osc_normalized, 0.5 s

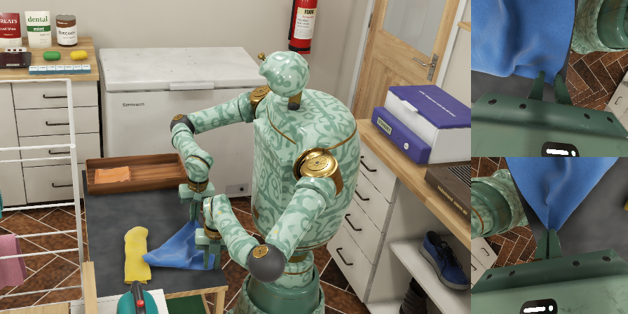R 350 -49 43, 4 1 -100, 100 1 4, 2. L 341 156 13, 3 -1 -100, -98 19 -3, 20. Base. Camera 712 1371 1132, -28 -82 -50, -96 28 8

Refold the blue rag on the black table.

[0.000, 0.000, 0.000, 0.000, 0.000, 0.000, 1.00, 0.018, -0.002, 0.001, -0.010, -0.010, 0.001, 0.65, 0.000, 0.000, 0.000]
